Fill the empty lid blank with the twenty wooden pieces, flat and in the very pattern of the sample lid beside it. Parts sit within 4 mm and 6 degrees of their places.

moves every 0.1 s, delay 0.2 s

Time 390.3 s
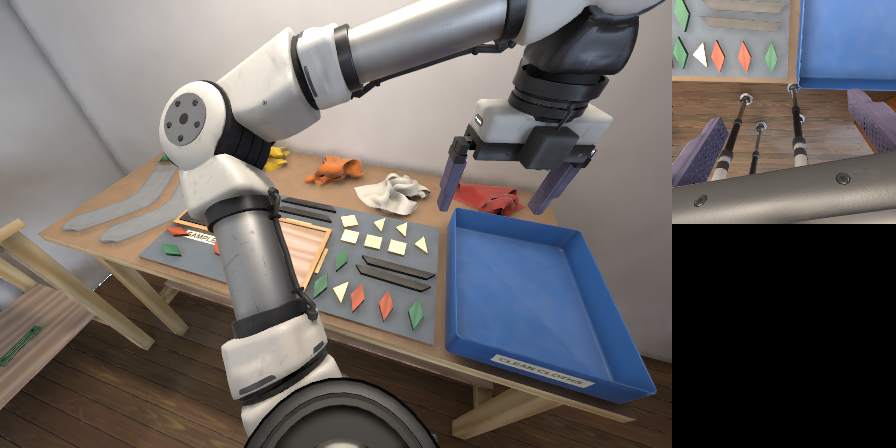C545 R553559311500600499600499494110e470537315

hold
B500501499
B500505498
B501511495
B502517492
B502522490
B502526488
B503530486
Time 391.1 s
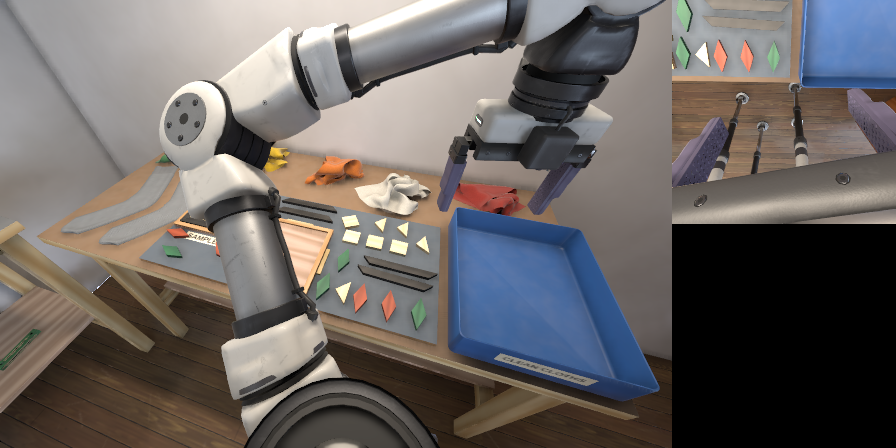C545 R553559311500600499600500494110e469537315

B504534483
B504538482
B504541481
B504542480
B504544479
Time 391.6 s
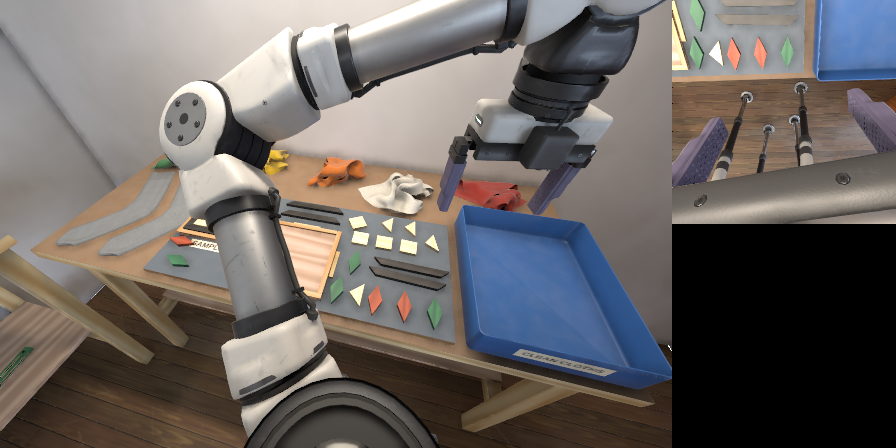C545 R553559311500600499600500494110e468537315

B504544479
B504545479
B505544479
B505543480
B504540481
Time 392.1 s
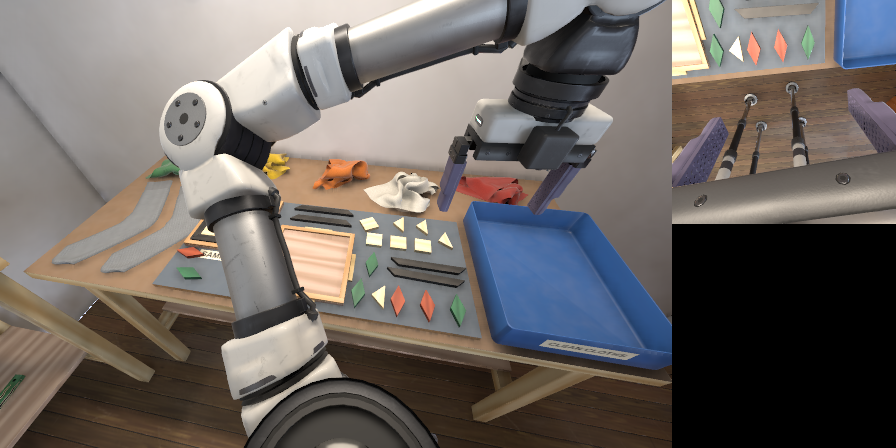C545 R553559311500600499600500494110e468537315

B503538482
B503534483
B503531485
B503526488
B502522490
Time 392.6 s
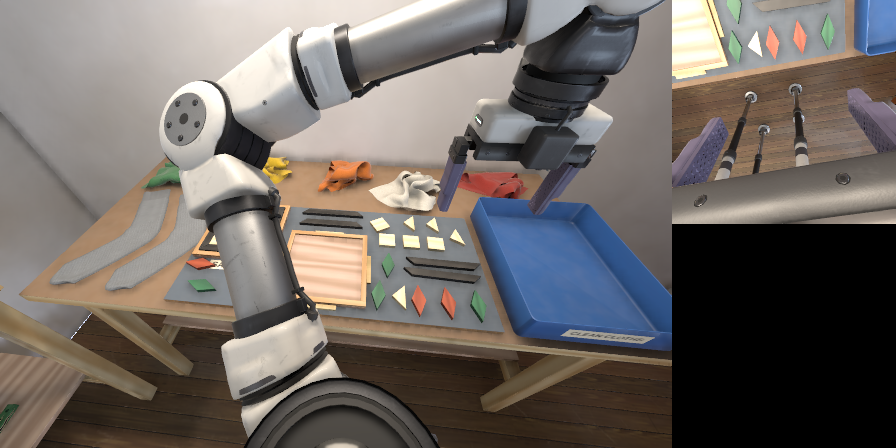C545 R553559311501600499600499494110e469537315

B501517492
B501511494
B501506497
hold
hold
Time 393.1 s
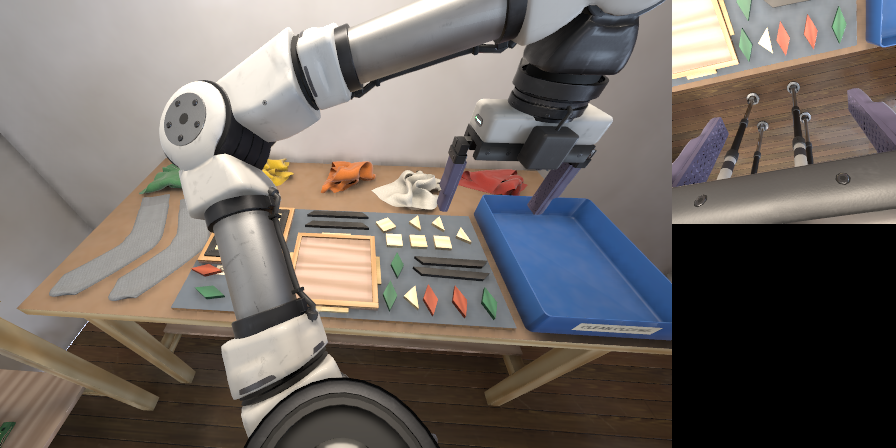C545 R553559311501600499600499494110e470537315

hold
hold
hold
R504507504500492500460
R508516509500484500460
R514528515500476500460
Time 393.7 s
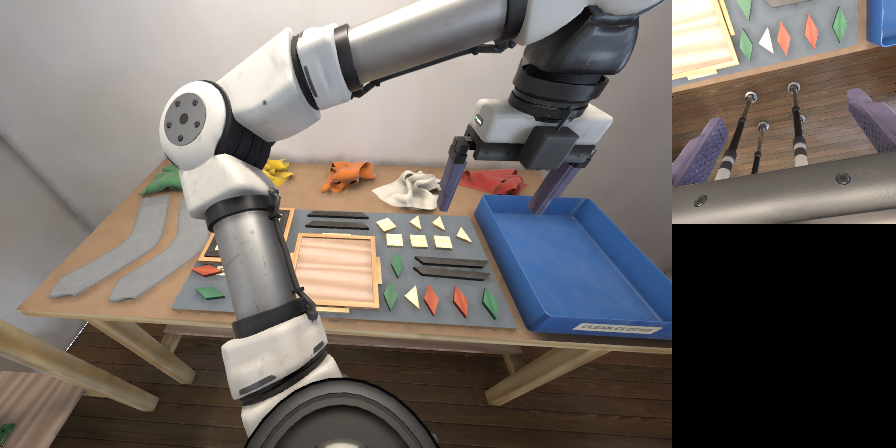C545 R554561312500600499600500502110e470537315

R518536519500472500500e508505507
R521541522500470500460e513514514
R523545524500469500460e516516515
R524546525501468499460e518522518
R525546525501468499467e519522517
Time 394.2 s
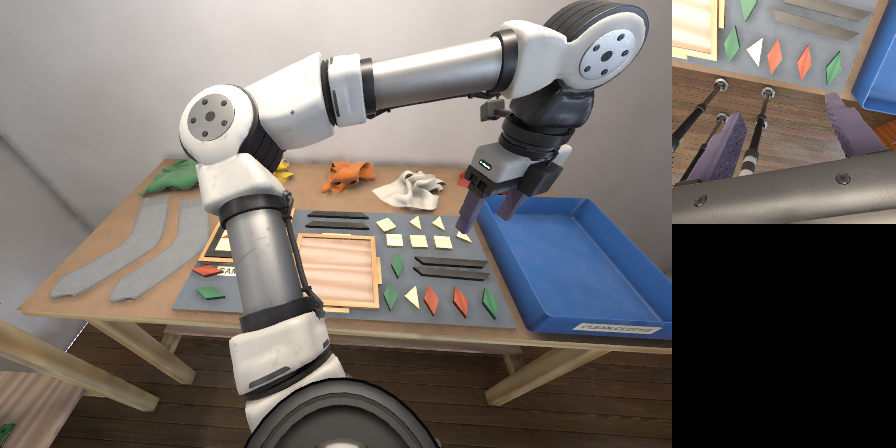C545 R563579321500600499589501546059e475540319

R525546525500469499500
R524547525500469500500
R524547525501468500500
R523546524501468500500
R520543521501470499500
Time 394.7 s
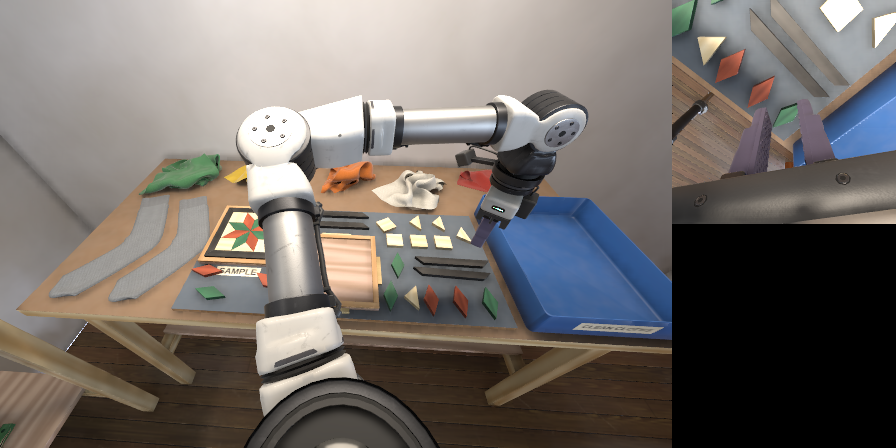C545 R577605336499600499545501590026e486548326

R516538516501473499500
R511530511501480499500
R507521507500488500500
R503511503500494500500
hold
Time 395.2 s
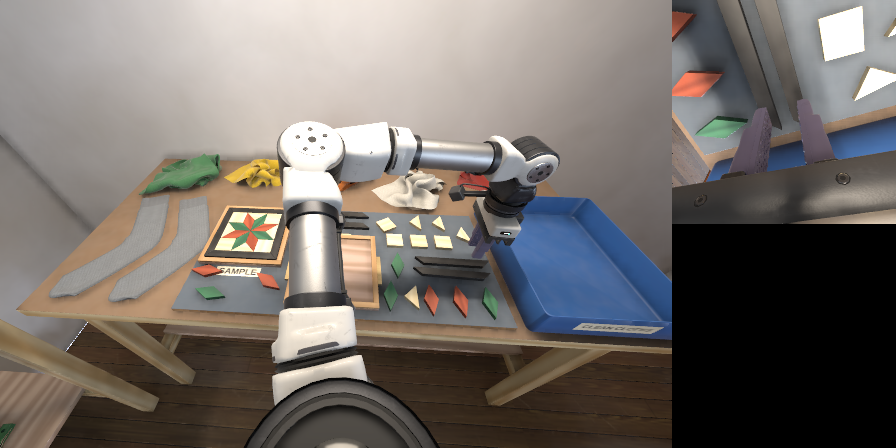C545 R583621342499600500511500599026e494555329

R500500500
R500500500
R500502500
R502508502
R503515504500499500500
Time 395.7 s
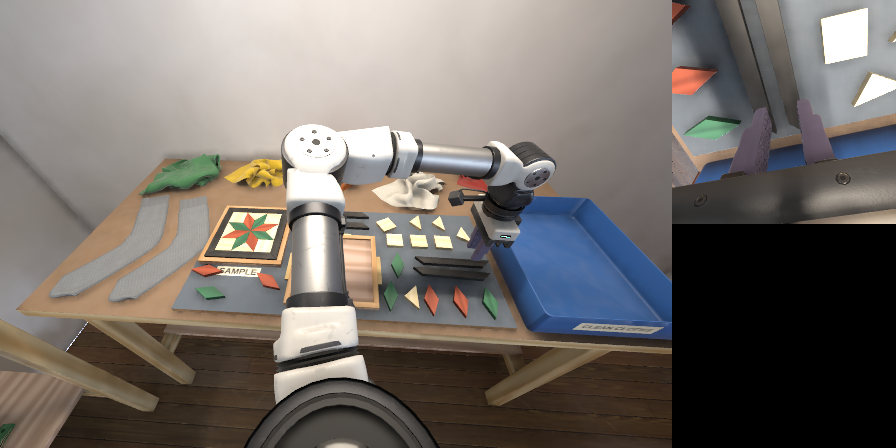C545 R583622343500600500509500600026e494555329

R503519504
R501519501
R500516500
R500512499
R500508500
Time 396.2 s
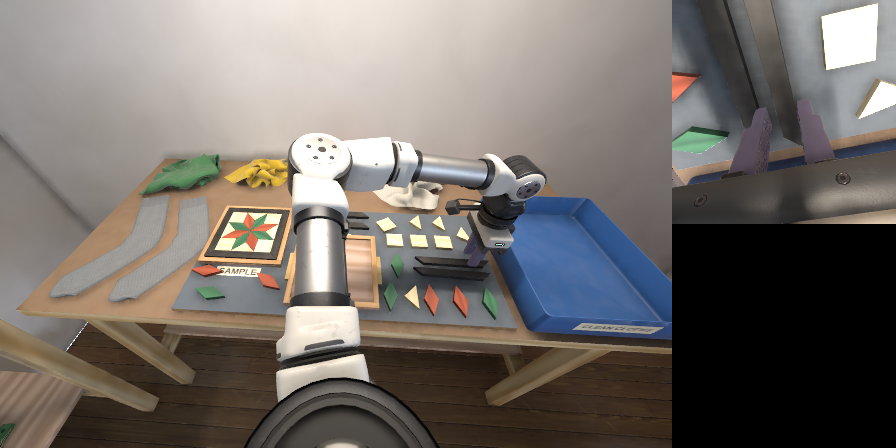C545 R584630344500600500508500600026e496559330

R500505500
hold
hold
R501500500500500500491
hold
hold
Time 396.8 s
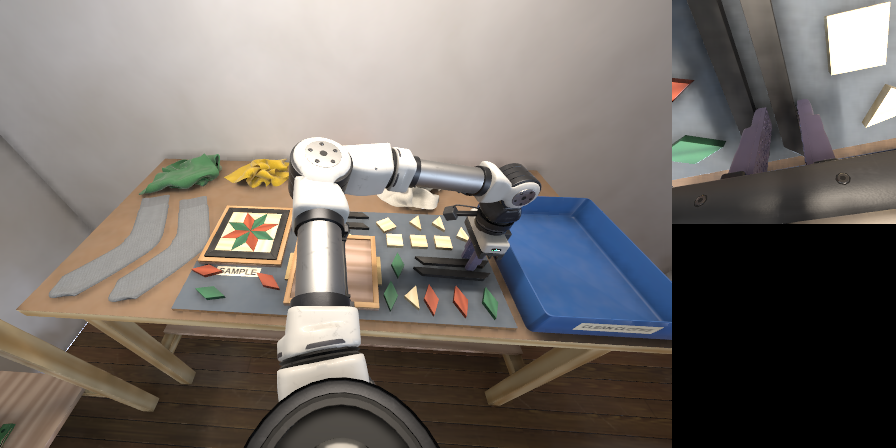C545 R584633344500600500508500600026e496560331

hold
hold
hold
R500500500501500500497
hold
hold
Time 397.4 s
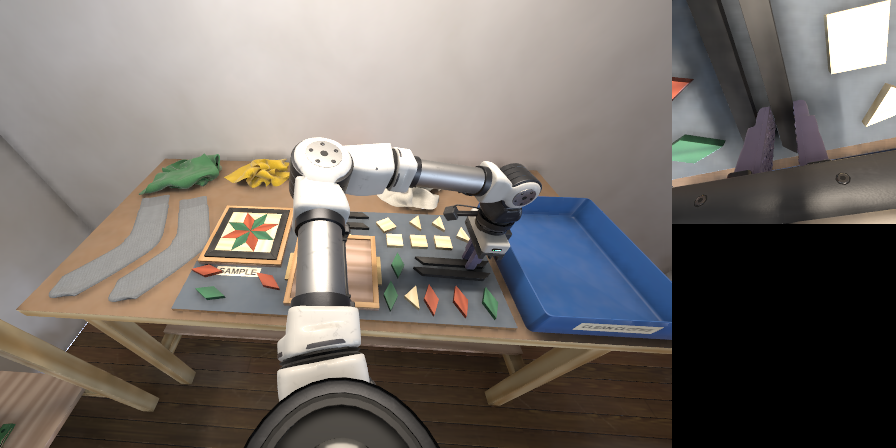C545 R584633344500600500508500600019e496560331

R499490500
R498480501
R490477502500501500500
R478482503499502500500
R464490505499503500500
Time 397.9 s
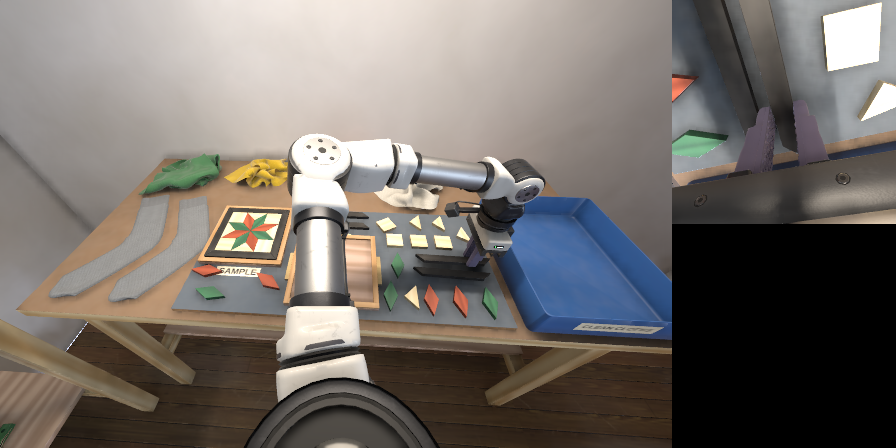C545 R583627344500600501508499600019e494557330

R454497506500503500500
R447499507500503500500
R444500508500504500500
R443500508500504500500
R444500508500503500500
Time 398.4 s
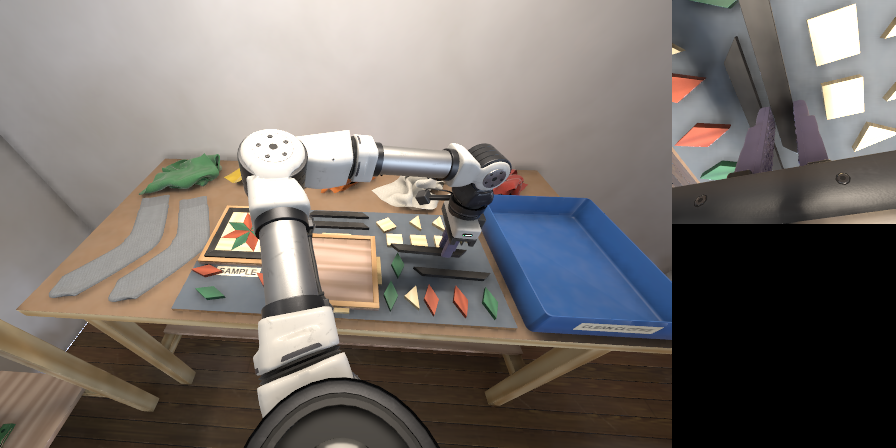C545 R562624347500600500513500599019e472555324

R444500508500503501500
R444500508500504501500
R445500508499504500500
R447500507499503500500
R454502506500503501500
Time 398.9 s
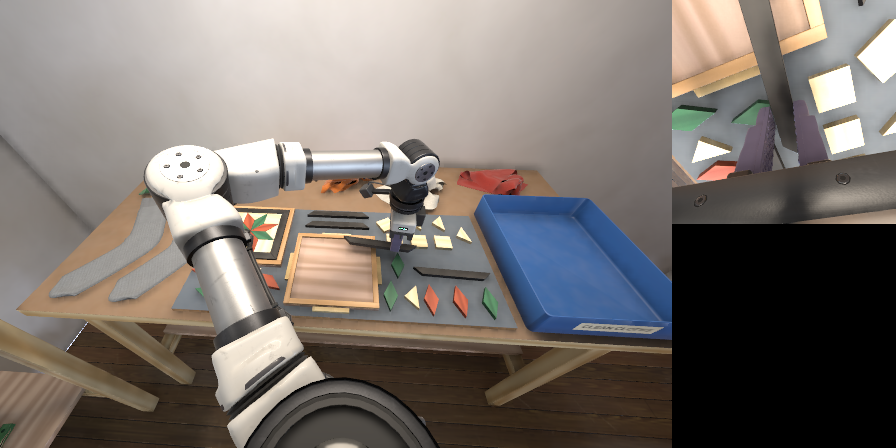C545 R529624352500600501521499598019e449556311

R462505505500503501500
R475507504
R485507503500501500500
R494505501
hold
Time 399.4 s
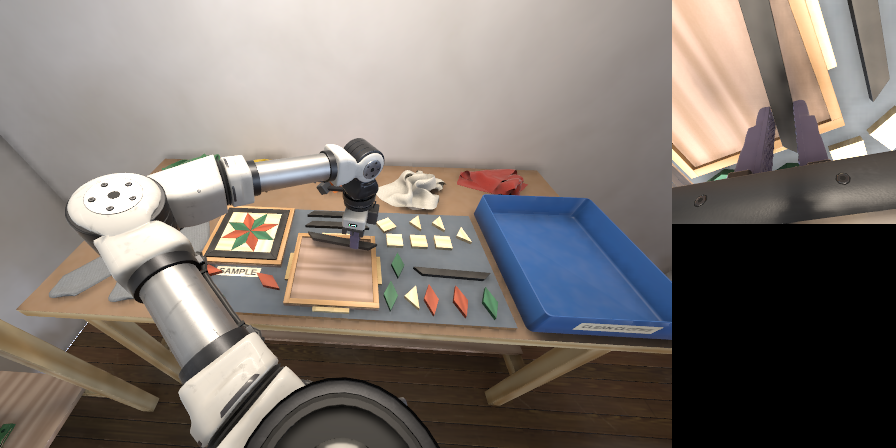C545 R512627354500600500525500597019e438558303

hold
hold
hold
R498503500
R495505500
R496505499
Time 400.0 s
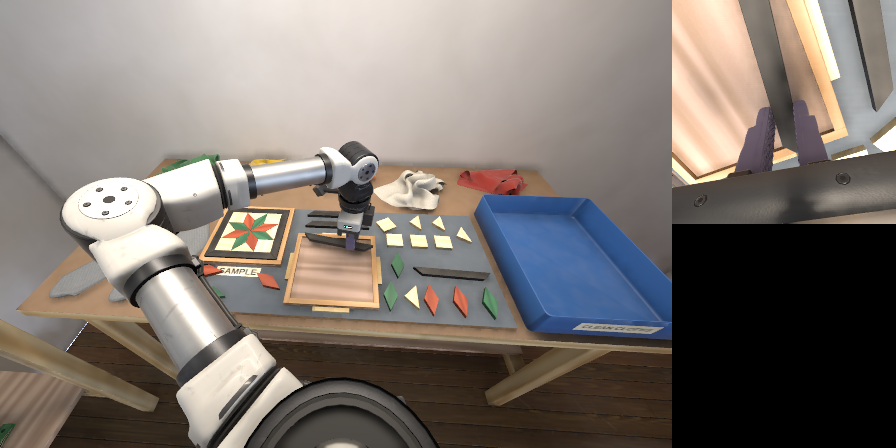C545 R511627355500600500525500597019e438559302

R499504499
R500504500
R500505501500499501500
R501504505500496501500
R502503509500492500500
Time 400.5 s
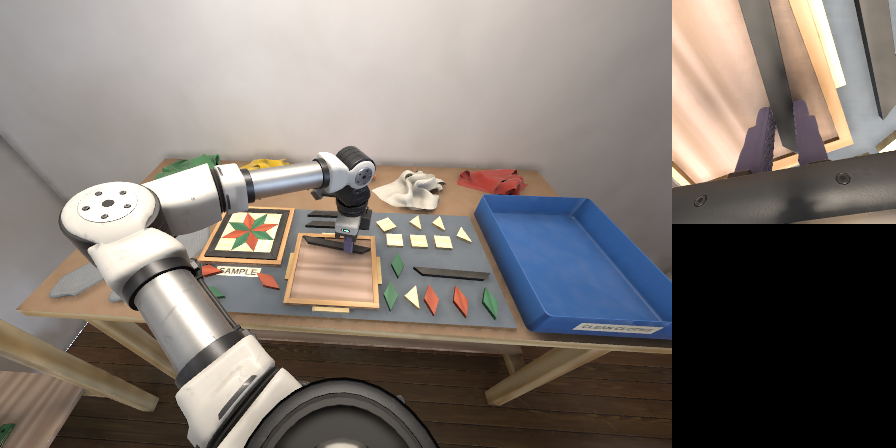C545 R510630354500600500524500597019e437560302

R502502511500490500500
R501501512500489500500
R501501511500491500500
R501501510500494500505
R501501506500497500500
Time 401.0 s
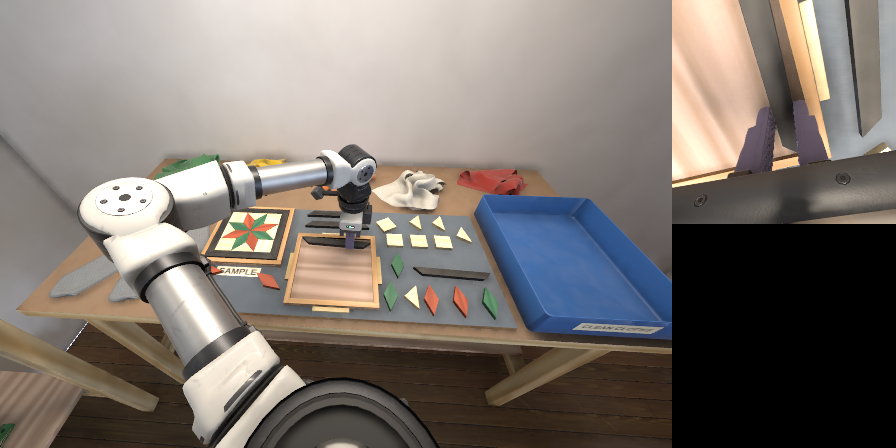C545 R511631360499600500509500600019e440560305

hold
hold
hold
hold
R500492505
R500485513500500500504
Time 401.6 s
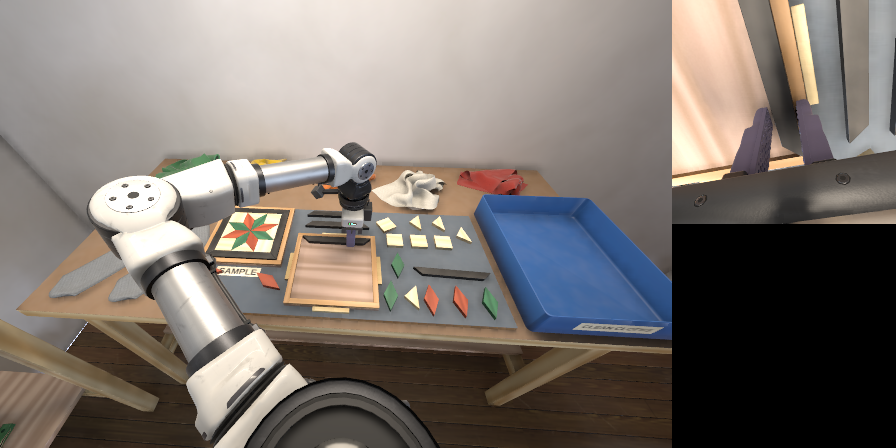C545 R511631361499600500506500600024e441560306

R500486527
R501493538
R501501535500499500500
R501505524
R500504511
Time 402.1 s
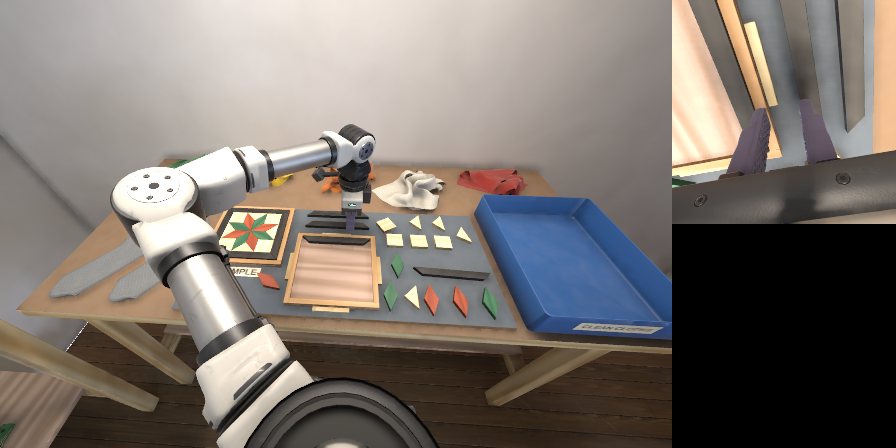C545 R512627376500600500505500600028e447561312

R500502504501500500500
hold
hold
R500505500
R499510500
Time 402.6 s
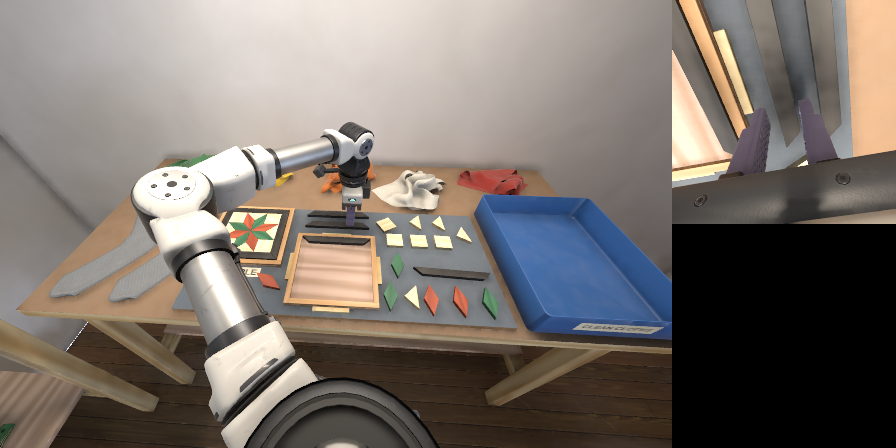C545 R512628378500600500505500600028e449562313

R500512500
R500510500
R500507500
R500504500
R500502500
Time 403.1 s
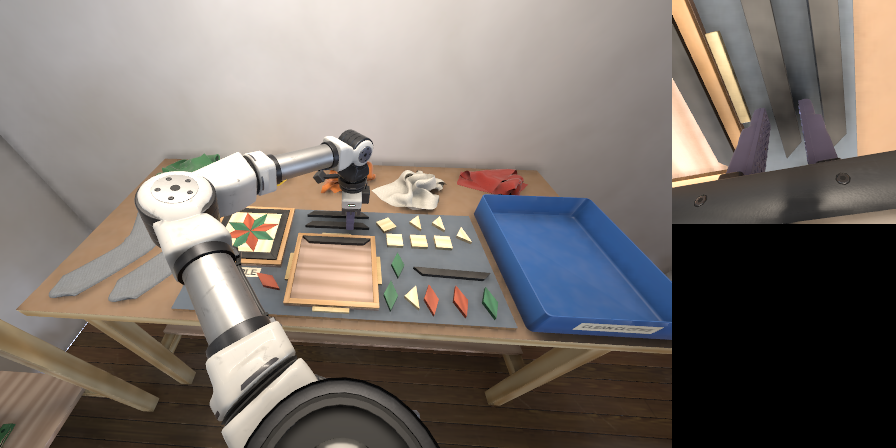C545 R512633378500600500505500600028e449564314

hold
R500500500500500500488
hold
R500500500
hold
hold
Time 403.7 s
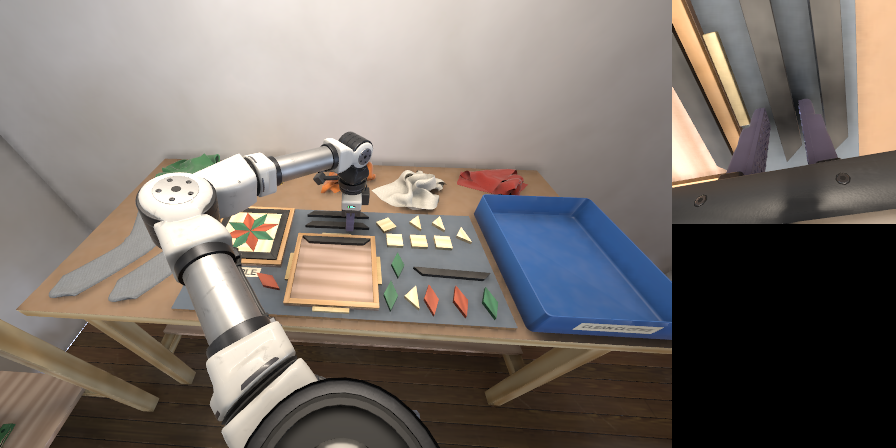C545 R512633378500600500505500600019e449564314

hold
R500490500
R500480498
R499477489501499500500
R498483477500497500500
R497491464500496500500
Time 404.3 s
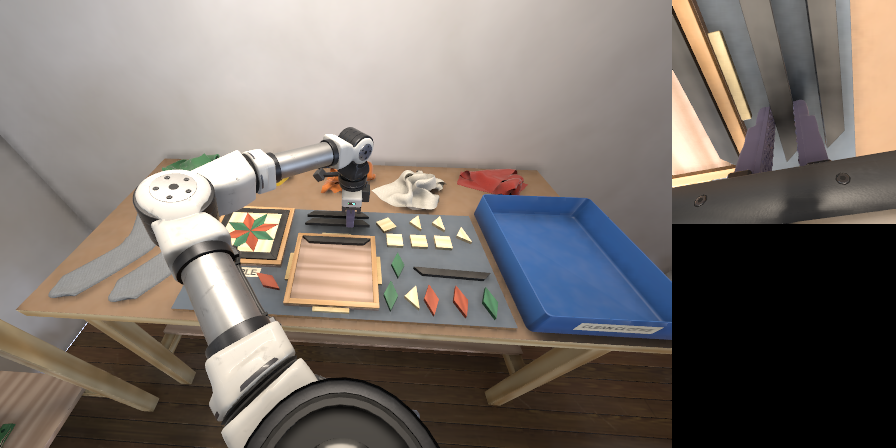C545 R512628377500600501505499600019e448561312

R497497453500495500500
R497499444500495500500
R497499441499495500500
R497500441499494499500
R496500444499494499500
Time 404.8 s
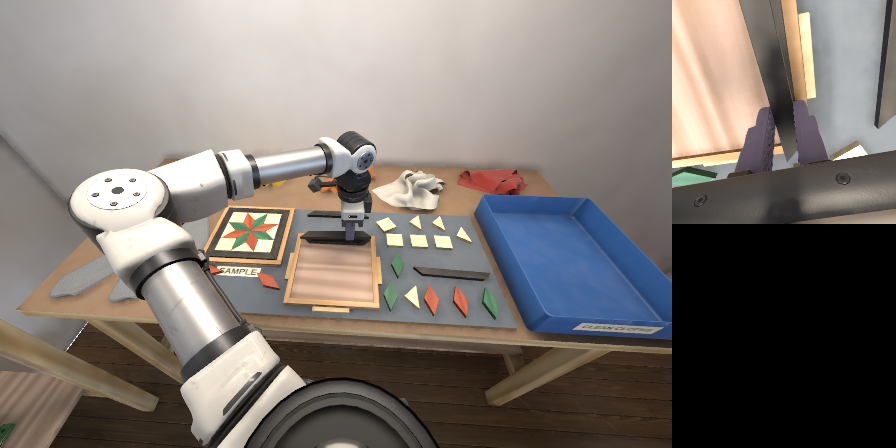C545 R510625355499600502497498600019e437555299

R497502451499495500500
R498504460499496500500
R499507473500497500500
R499507484500498499500
R500505493
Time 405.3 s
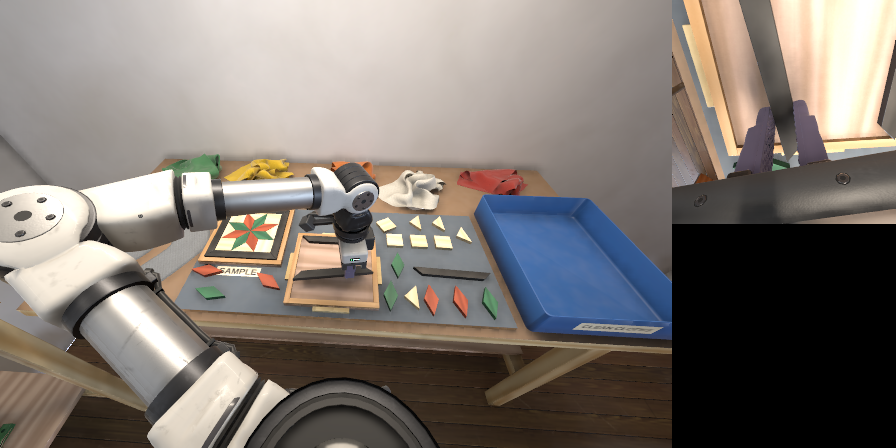C545 R508626330500600501488499599019e429552288

R500502498499499500500
hold
hold
R498503500
R498506500
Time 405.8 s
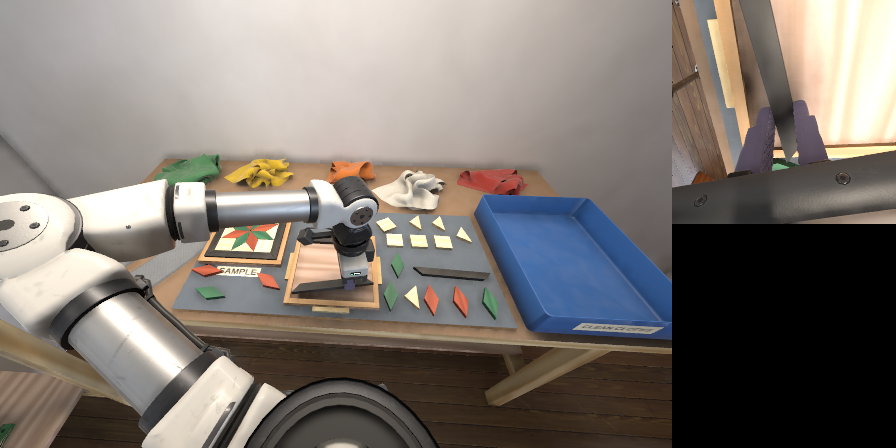C545 R509628327500600501487499599019e429552287

R498506500
R500504500
R500504500
R500505499500501500500
R500505496500504500500
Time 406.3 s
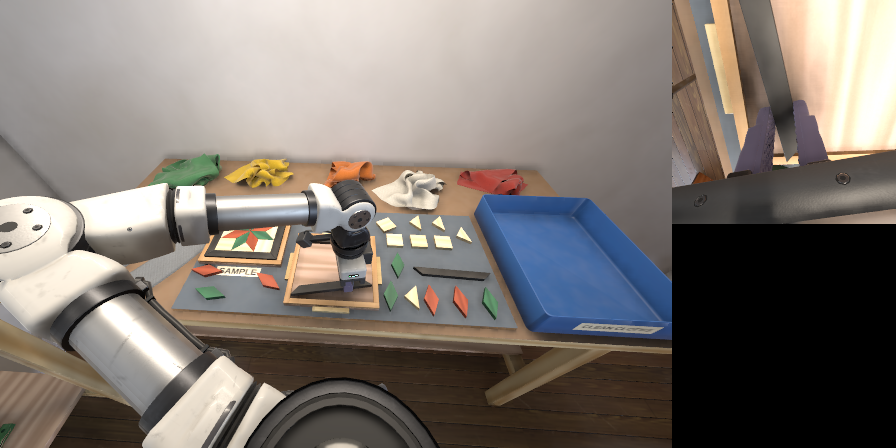C545 R508630327500600501487499599019e429553287

R501503492500508500500
R501501489500510500500
R501501488500510500500
R500501489500509500500
R500502490499507500510
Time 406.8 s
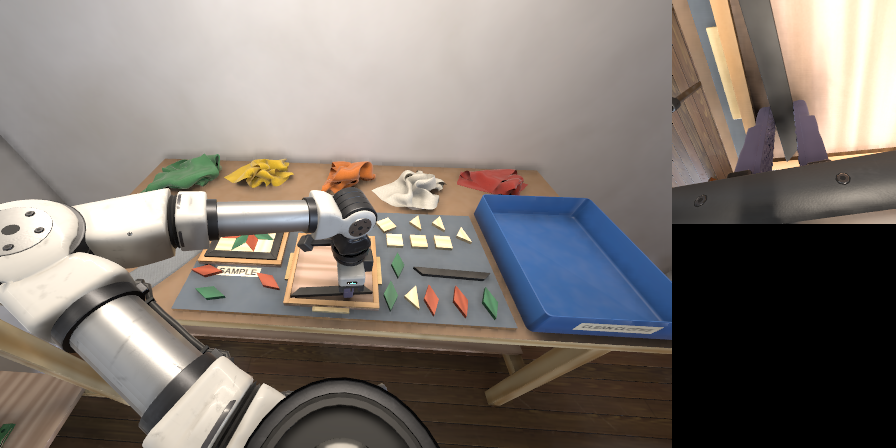C545 R508632323500600501500499600019e428554286

R500502493499503500505
hold
hold
hold
hold
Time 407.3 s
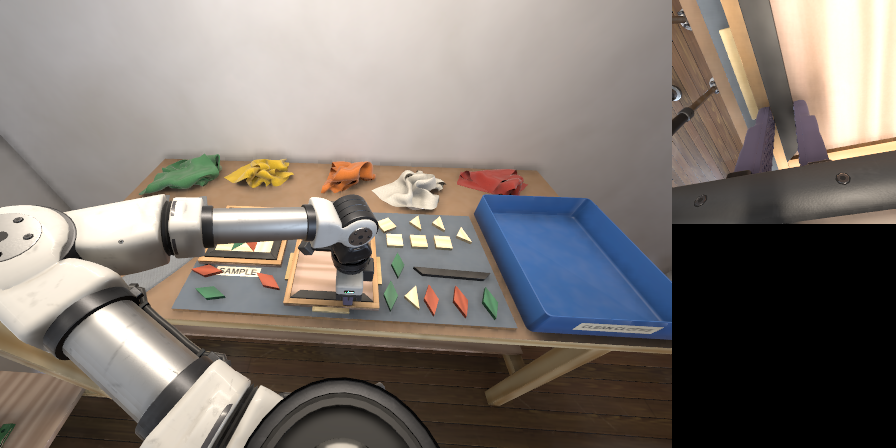C545 R508632320500600500506500600024e427555285

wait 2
R503493501
R506485502500500500504
R514481504
R522483505
R535490508
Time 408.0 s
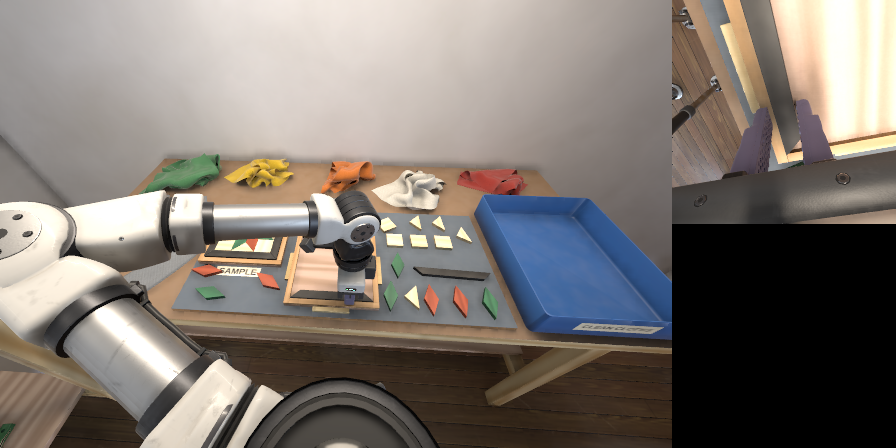C545 R511627321500600500506500600028e429552287

R545496510e531506545
R553500511500501500500e537515552
R555500512e544512549
R556500512e549504543
R556500512
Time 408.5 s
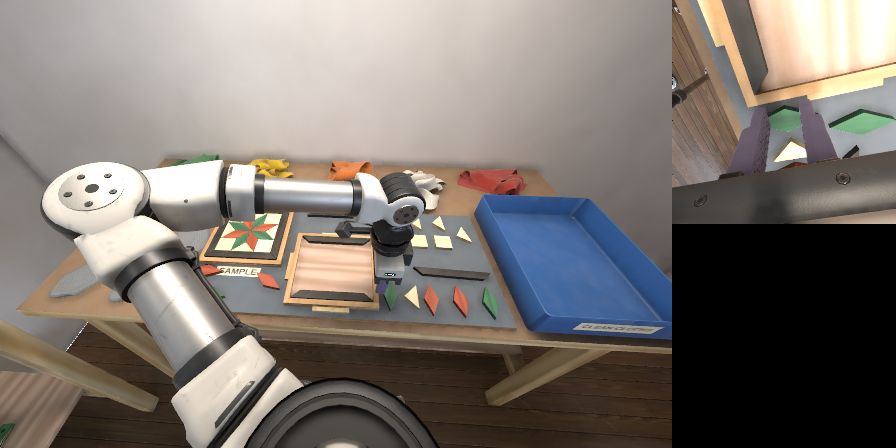C545 R532624325500600500507500600028e447554309

R556500512
R556501512
R555501512501501499500
R553501511
R546502510
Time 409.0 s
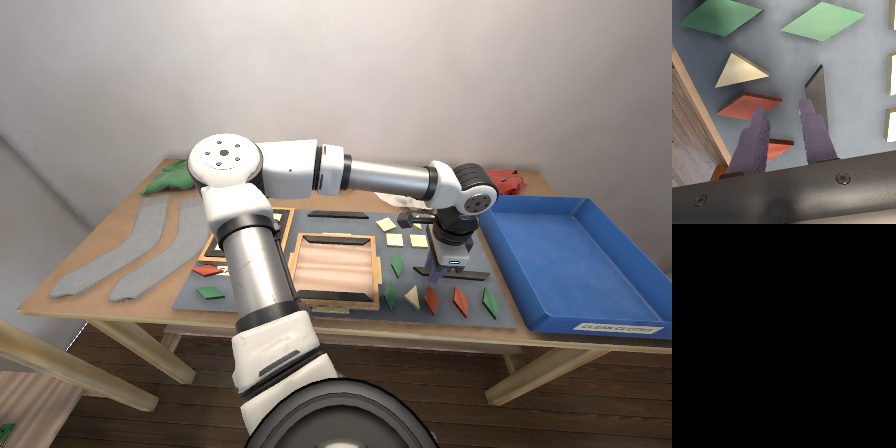C545 R561624331499600500507500600028e475555325

R537505508
R525507506
R514508503
R506505502500500500500
hold
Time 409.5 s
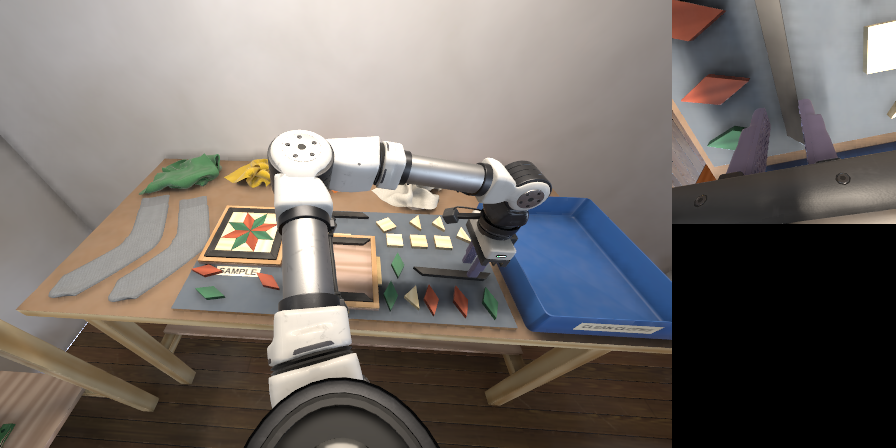C545 R581626335500600500507500600028e491558329

hold
hold
R499505501500502500500
R499511501500503500500
R500513501
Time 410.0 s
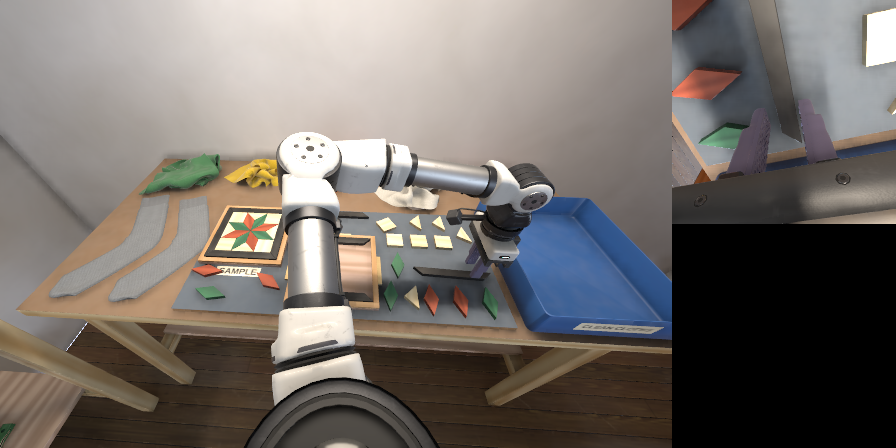C545 R581629335500600500509500600028e492558330

R500511500
R500508500
hold
R500501500
R500500500500500500489
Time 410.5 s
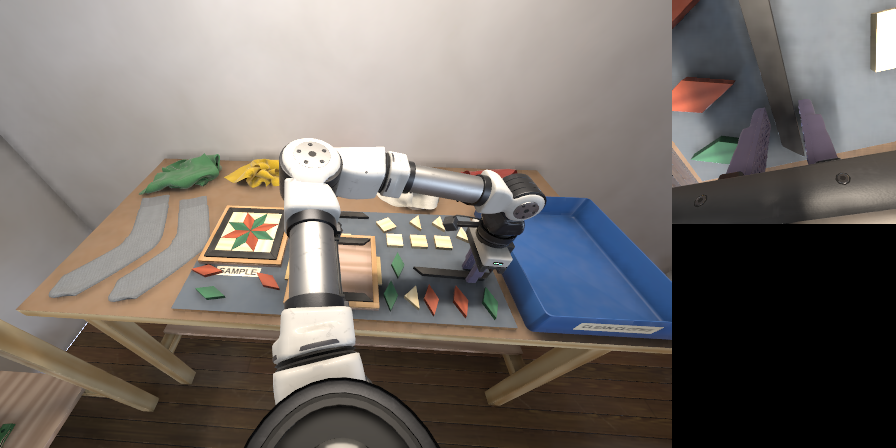C545 R581633335500600500510500599028e492561330

hold
R500501500
hold
hold
R500500500500500500497
hold
